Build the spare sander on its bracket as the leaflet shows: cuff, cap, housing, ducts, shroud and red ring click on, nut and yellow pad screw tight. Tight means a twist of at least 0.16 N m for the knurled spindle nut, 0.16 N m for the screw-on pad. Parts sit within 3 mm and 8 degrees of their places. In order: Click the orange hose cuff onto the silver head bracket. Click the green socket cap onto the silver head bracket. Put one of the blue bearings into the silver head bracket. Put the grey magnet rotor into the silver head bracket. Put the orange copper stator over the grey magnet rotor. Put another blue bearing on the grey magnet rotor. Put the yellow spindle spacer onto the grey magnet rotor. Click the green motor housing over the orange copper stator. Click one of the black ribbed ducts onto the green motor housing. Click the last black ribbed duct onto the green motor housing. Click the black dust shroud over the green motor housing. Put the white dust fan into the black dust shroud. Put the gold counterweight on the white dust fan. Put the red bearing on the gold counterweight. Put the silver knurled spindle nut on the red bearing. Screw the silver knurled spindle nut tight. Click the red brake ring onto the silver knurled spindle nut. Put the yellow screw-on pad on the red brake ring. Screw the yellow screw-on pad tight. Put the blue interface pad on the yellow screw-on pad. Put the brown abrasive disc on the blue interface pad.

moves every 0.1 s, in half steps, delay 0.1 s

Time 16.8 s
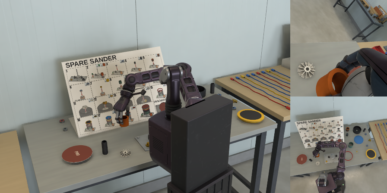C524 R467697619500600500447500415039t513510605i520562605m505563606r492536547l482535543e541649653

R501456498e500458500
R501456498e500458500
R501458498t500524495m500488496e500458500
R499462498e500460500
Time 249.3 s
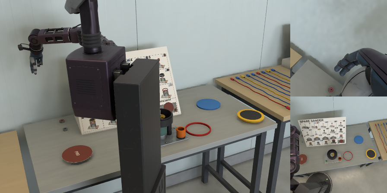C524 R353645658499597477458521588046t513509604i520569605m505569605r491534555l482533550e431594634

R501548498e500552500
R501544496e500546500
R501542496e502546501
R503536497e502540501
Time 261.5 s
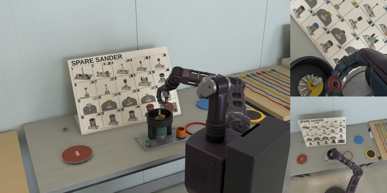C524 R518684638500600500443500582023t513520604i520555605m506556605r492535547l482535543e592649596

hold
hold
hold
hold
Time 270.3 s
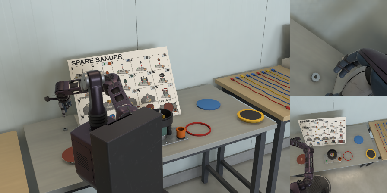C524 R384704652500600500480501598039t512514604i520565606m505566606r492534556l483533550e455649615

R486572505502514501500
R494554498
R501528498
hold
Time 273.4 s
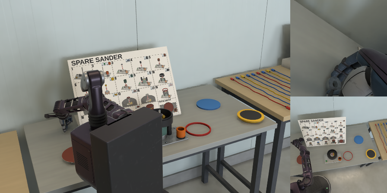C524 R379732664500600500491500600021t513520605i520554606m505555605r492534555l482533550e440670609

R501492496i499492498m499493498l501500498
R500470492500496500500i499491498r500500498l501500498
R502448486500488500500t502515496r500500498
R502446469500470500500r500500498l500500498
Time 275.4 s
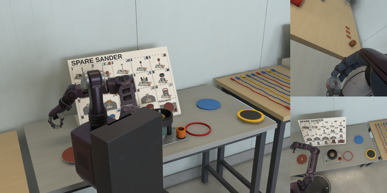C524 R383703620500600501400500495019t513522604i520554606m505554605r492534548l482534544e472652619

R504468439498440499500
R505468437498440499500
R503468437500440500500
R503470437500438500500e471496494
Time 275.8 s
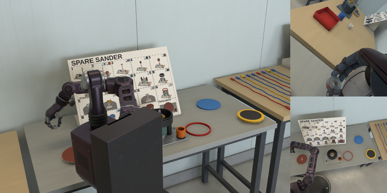C524 R384697608500600500410500456019t513522604i520554606m505554605r492534548l482534544e469653619

R503470437498438499500
R504468439498440499500
R504468439501442498500
R504468439501442498500e457476484
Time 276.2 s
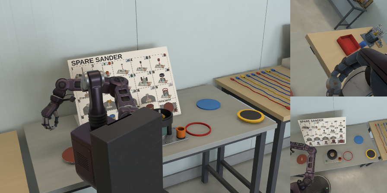C524 R385691596499600500436500423019t513522604i520554606m505554605r492534548l482534544e463653618

R504470441500444500500e460462481
R503476453500456500500e465466482
R503484468500470500500e477480487
R502492484499486498500e489490493
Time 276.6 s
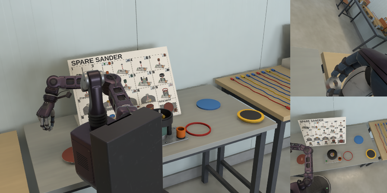C524 R385685585499600500468500405019t513522604i520554606m505554605r492534548l482534544e455647615

hold
R499498498500500500500
hold
hold
B500498497
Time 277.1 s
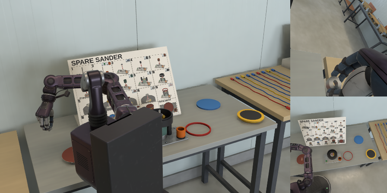C524 R385684584500600500475500403019t513522604i520554606m505554605r492534548l482534544e453646614

B500493489
B500486477
B499477463
Ri498490497m501494497r500501499l500501499 B499470451
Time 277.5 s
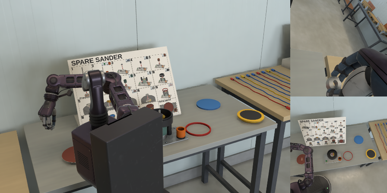C524 R388684586500600500473500404019t513522604i520554606m505554605r492534548l482534544e459646616

B498463441
B498459433
B497454425
B497452421
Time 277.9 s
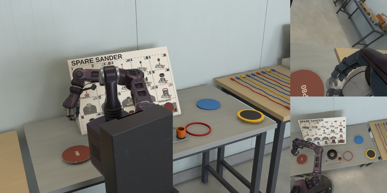C524 R415684608500600500457500410019t513522604i520554606m506554605r492535547l482535543e488646625

B497450420
B497450419
B496451421
B497454425
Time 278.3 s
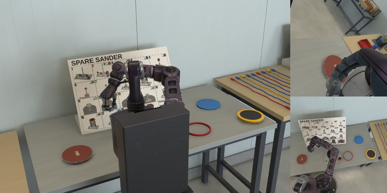C524 R456684630500600500437500422019t513522604i520554606m506554605r492535547l482535543e531646629

B497457430
B498464440
B498469450
B499477462
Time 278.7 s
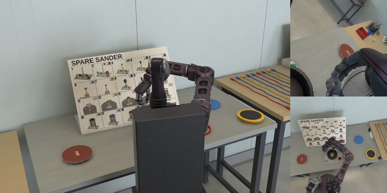C524 R496684640500600500423500436019t513522604i520554606m506554605r492535547l482535543e568646624

B500484473
B500492486
hold
hold
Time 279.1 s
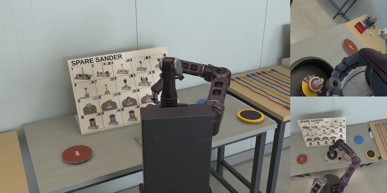C524 R513684642500600500418500443019t513522604i520554606m506554605r492535547l482535543e583646620

hold
hold
R502506492
R498514485
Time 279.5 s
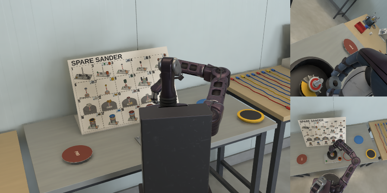C524 R512684642500600500418500443019t513522604i520554606m506554605r492535547l482535543e583646620

R498524479
R498530477
R498528483
R498522491
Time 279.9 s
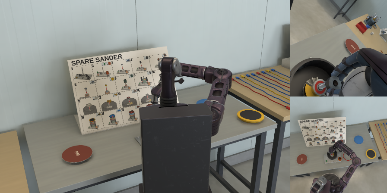C524 R512688639500600500418500443019t513522604i520554606m506554605r492535547l482535543e585648620

R499516498
R499510498
hold
hold
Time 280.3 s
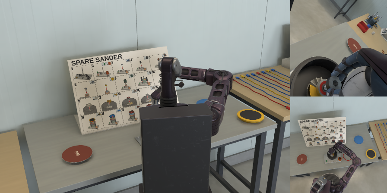C524 R512692638500600500418500443019t513522604i520554606m506554605r492535547l482535543e586650620

Rt503515496m499494498r499501500
hold
hold
hold
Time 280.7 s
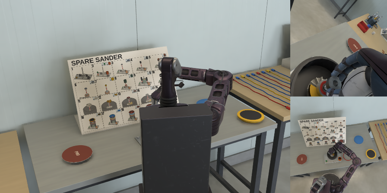C524 R512692638500600500418500443019t513522604i520554606m505554605r491536547l482535543e586650620

hold
R501500498
hold
hold
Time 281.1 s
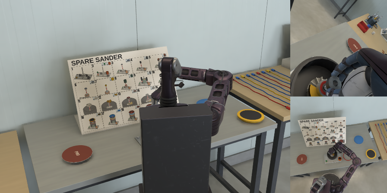C524 R512692638500600500418500443019t513522604i520554606m505554605r491536547l482535543e586650620

R501514498
R501526498
R499526498
R499514498
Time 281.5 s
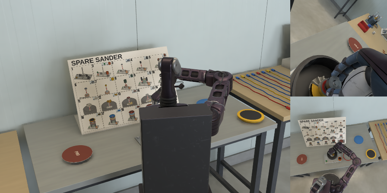C524 R512695637500600500418500443019t513522604i520554606m505554605r491536547l482535543e586651620

R499506498
R501502498
hold
hold
R501502498500526500500t502517495i498488496m500493498e520486489
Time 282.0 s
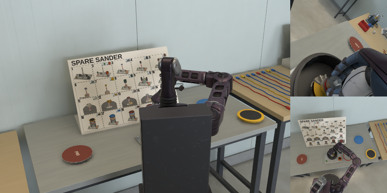C524 R512697638500600500418500443019t513522604i520554606m505554605r491536547l482535543e586652621

R501502498500556500500
R501502498500584500500
R500504500500598500500m500492497e545450465
R500502500500600500500
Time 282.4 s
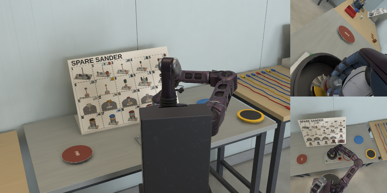C524 R512697638500600500404500472019t512523604i519554606m505554605r491536547l482535543e592649617

R500502500500594500500e504406462
R500502500499586502500
R502502499500580500500e474422474
R502502499500578500500e483470493
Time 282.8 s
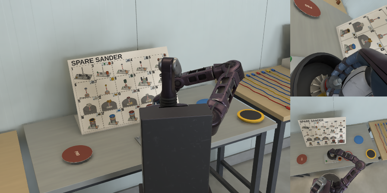C524 R512697638500600500406500535019t513523604i519554606m505554605r491536547l482535543e594632610

R502504499500584500500e486508513
R502502499500598500500
R500502500502608501500
R501502498502610501500e410468517
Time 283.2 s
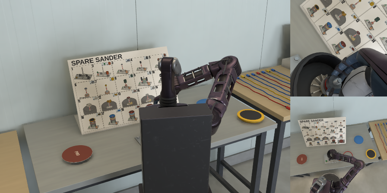C524 R512697638499600499440500580018t514523604i519555606m505554605r491536547l482535543e590629611

R501502498502598501500e399450503
R501502498501582498500t500517495i499487496e399442489
R501502498501556498500
R501502498501528498500
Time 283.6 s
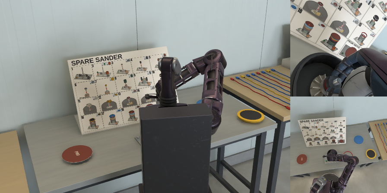C524 R512697638499600501504499600018t514523604i520554606m505554605r491536547l482535543e572621612

hold
hold
R501502498500488500500t501512496i498491497m500495498
R501502498498472499500t500504499i499497499m500499499e524500496
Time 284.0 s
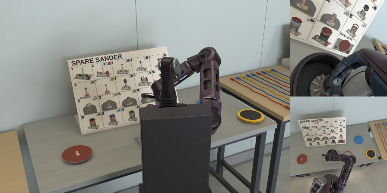C524 R512697638499600501516499599018t513523604i521554606m505554605r491536547l482535543e567619612

R501502498498438499500t500499500i500501500m500501500
R501502498499406498500t499497500i500503500m500504500
R501502496501386498500t499496500i500504500m500504500e597528487
R499500496500384500500
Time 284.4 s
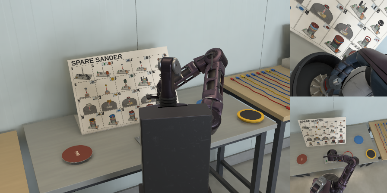C524 R512697638500600500480500598022t513521604i521557606m505555605r491536547l482535543e577621611

R497498495500398500500t500499500m500502500
R497498497500410500500
R496498499501418502500e540546507
R496498499501418502500e549592524
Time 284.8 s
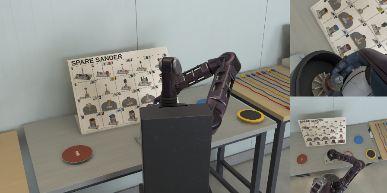C524 R513697637501600499421501561028t513518604i521560606m505559605r491536547l482535543e589625608

R500498500499416502500e543620533
R502500501500410500500i500501500r500499502l500499502
R500500500500400500500r500499503l500498504
R497500497500390500500
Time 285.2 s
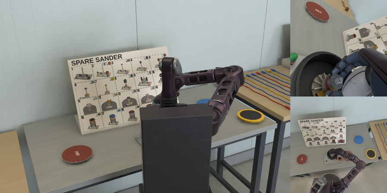C524 R513697638500600500400500508028t513519604i521559606m505559605r491536548l482535543e596644613

R497500495500384500500r500500503
R497500495500390500500e424512535
R499500498500408500500l501500501e427478524
R498498499501432498500r500500502l501500501e437454512
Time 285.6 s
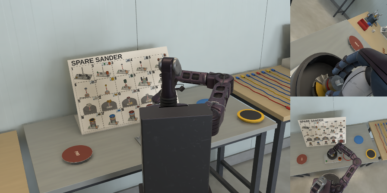C524 R513697637500600500422500437028t513519604i521560606m505559605r491535551l481533547e585653621

R499500498501464498500l501500501e460460503
Rl500500501
Rm500501500r500500501l500500501
R500498500r500500501l500500501
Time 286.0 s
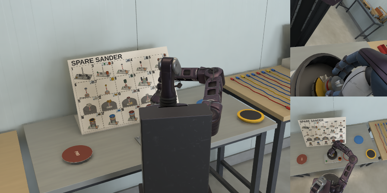C524 R512697637500600499445500417028t513519604i521560606m505559605r491535553l482533548e577646622

Rt500503500i499495499m500497500r500499502l500500502
R496498499502502501500t500505500i499493499m500496500
R496500499502504501500m500495500
R496500499500506500500t500504500i500496500m500501500
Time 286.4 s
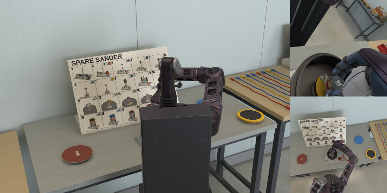C524 R512697637500600500444500417024t513521604i520556605m505558605r491534555l482533550e577646622

R498500499500510500500t500502499i500499500m500498499
R498500499500538500500t501509498i499497499m500495498r500500499l501500498
R498500499500574500500t501515496i499493498m500491497r500500497
R499500498500602500500t502516495i498492497m499491497e570464463
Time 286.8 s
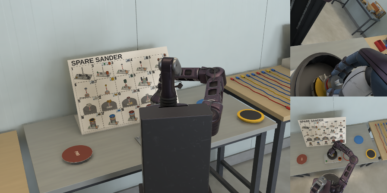C524 R512697638500600500436500423021t513523604i520555605m505558605r491534555l482533550e579646622

R498498499502614501500t501516495i499491497m499490497l501500498
R496498499502620501500i498491497r500500498e541418449
R496498499502618501500r500500498l501500498
R496498499499594502500r500500498l500500498e467380447
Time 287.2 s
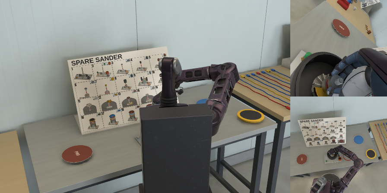C524 R512697637501600500401501487018t513524604i520555605m504556605r491534552l483533547e591636614

R498498499499562502500
R498498499500542500500t501514496i499492498m501492497r500500498l500500498
R500498500501536498500t501511497i499494499m501494498r500501498e444438468
R500498500501536498500r500501498l500501498e461460477
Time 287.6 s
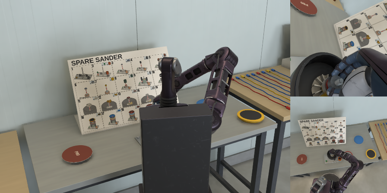C524 R512697637500600500407500537019t513524604i520555605m505556605r492534550l482533545e582616605

R500500500500536500500t500511497r500501498e477476485
R501500498500540500500t500512496i498492497m500492497e491492495
R501500498500558500500t500510497i499493498m500493498r500501499l500501499e522524517
R498500501502580501500t501512497i499492498m500492497e536554537
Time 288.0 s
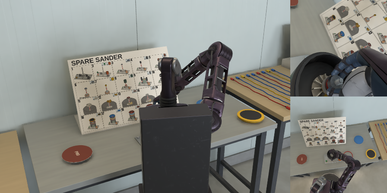C524 R512697637500600500419501558019t513524604i520555605m505557605r492535548l482534543e576610602

R499498502501600502500t502514496m499491497e503546540
R499498502502612501500t502516495i498491497m499490496r500501499l500501500
R498498499502608501500
R498498499502594501500t499516495m500492497e416484504
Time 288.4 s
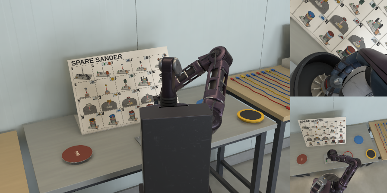C524 R512697637500600500469500595019t514524604i521555605m505556605r492536547l482535543e576617608

R500498500500564500500
R501498498500532500500t500514496i498493498m501494498
Rt500512496i498494498m501495498
Rt501511497
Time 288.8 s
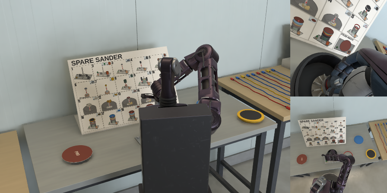C524 R512697638500600500516500599019t513524604i520554605m505556605r492536547l481535543e564615609

Rt501513496i498493498m500494498
R501498498501498498500t500511497i499494498m500495498
R501498498501488498500t500504499i500498499m500498499
R501498498500472500500t500499500i500501500m500501500
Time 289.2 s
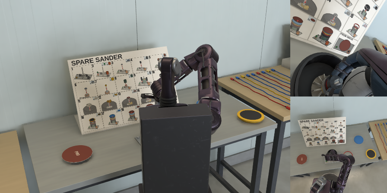C524 R512697638500600500516500599020t513523604i520555605m506556605r492536547l481535543e564615609

R501498498498438499500t500497500i500503500m500503500
R501498498498406499500t499497500i500503500m500503500e586518495
R501500498500388500500e606540498
R501500498500386500500r500500501l500500501
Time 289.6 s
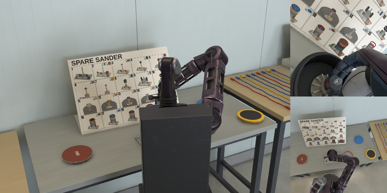C524 R512697638501600499479501598025t513520604i520557605m506559605r492536547l481535543e574617609

R501502498500400500500i500501500
R497500497499414502500r500497503l501498503
R494498498499424502500e541546509
R496496501501422502500r500498503e553592525
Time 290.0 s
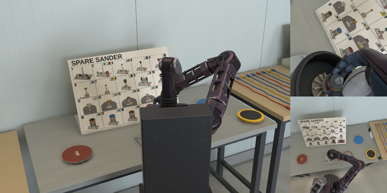C524 R512697637501600500417501556027t513519604i520559605m506560605r492534549l482534545e588623608

R502500501500420500500r500501504l500499502e549614532
R502500499500414500500l500499502
R499500498500404500500r500500503l500499502
R497500497500392500500r500500502
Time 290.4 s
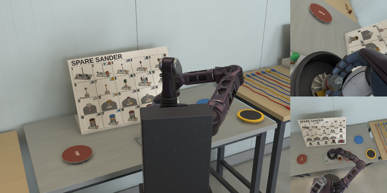C524 R512697638501600500400501503027t513519604i520559605m506560605r492534553l482532547e595641613

R496500499500386500500l500500501e443552540
R496500499500390500500r500500502l500500501e428522536
R497500497500402500500e424488527
R499500498500424500500l500500501e432462514
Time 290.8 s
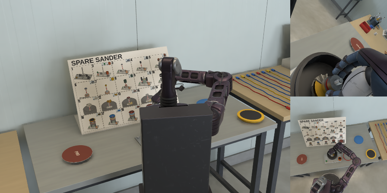C524 R512697638499600500425499434027t513519604i520559605m506560605r492534555l482532549e586652621

R499498498501458498500l500501501
hold
R501500498
hold
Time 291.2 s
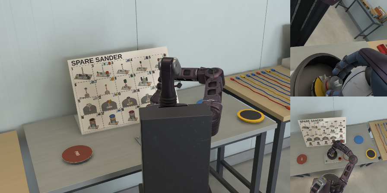C524 R512697637500600499444499417027t513519604i520559605m506560605r492534556l482533550e577647623

R498500499502500501500t500501500m500499500
Rt500504500i500496500m500495500
R497500497500502500500
R497500497501506498500t500504500i500496500m500495500
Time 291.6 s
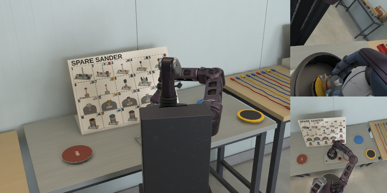C524 R512697638499600500444500417023t513521604i520558605m506557605r492534556l482533550e577647623

R497500497501508498500t500499500i500496500m499500500
R499500498500532500500i500496500
R499500498500566500500i500496500m500500499e551482479
R500500500502596501500t500505499i499499500m500497499
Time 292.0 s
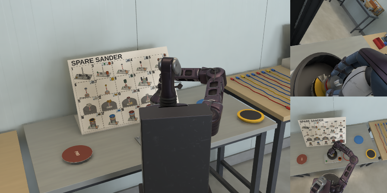C524 R512697637500600500432500427022t513521604i521554605m505557606r492534556l482533550e579647622

R498500499502610501500t501510498i499497499m500494498r500500498l501500499e564448457
R496498499502618501500t501515496i498495498m500491497l501500498
R496498499500620500500t501516495i498492497m500490496r500500497e507388444
R496498499501600502500t501516495m500490496l500500498
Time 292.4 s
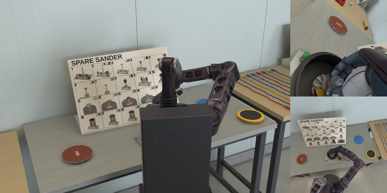C524 R512697637501600500400501493019t513524604i520554605m505556605r492534554l482533548e590637614

R498498499501568502500r500500498l500500498
R498498499499544502500r500500498
R499498502500536500500t501513496i499494498m500492497r500500498l500500498
R500498500501534498500t500511497i499496499m500493498r500500498e453452475
